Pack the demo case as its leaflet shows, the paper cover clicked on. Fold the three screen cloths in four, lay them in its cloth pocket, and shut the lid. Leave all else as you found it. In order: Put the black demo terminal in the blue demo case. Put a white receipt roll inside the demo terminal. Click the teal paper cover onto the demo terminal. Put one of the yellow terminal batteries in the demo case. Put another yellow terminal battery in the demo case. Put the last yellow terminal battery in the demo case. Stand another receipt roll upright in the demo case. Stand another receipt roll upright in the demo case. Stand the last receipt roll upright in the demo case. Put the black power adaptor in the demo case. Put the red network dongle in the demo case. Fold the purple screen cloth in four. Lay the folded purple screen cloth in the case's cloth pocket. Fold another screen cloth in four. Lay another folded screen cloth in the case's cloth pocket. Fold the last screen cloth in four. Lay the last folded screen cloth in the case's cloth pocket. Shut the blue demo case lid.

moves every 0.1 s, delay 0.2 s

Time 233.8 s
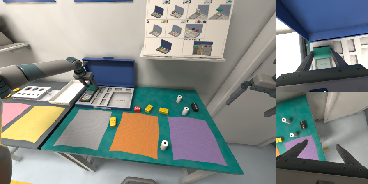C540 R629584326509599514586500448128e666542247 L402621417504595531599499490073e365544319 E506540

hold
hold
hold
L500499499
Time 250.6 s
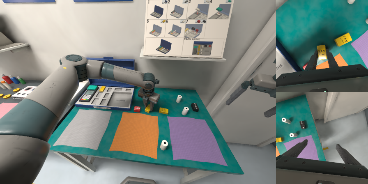C540 R628584326509599514586500448128e665542248 L520630366510598514583500444035e431543350 E506540

hold
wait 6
L498489498
L498479496
L498471495
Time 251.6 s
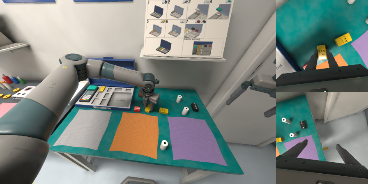C540 R628584326509599514586500448128e665542248 L520630366510598514583500444035e431542350 E506540

L498470494
L495472495
L490474497
L477480501499497500500
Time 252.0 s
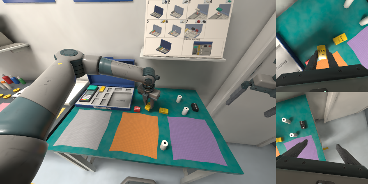C540 R628584326509599514586500448128e665542248 L519620364510598515583500444035e429536349 E506540

L462486507500493500500e466490493
L449491512500490500500e458494491
L443494514500489500500e452495488
L441496515500489500500
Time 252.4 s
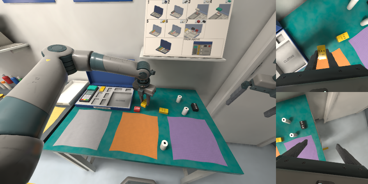C540 R628584326509599514586500448128e665542248 L508614366510598515586499450035e418532347 E506540

L441496515500489500500
L441496515500489500500
L442496515500489501500
L443496516500488501500e462500482
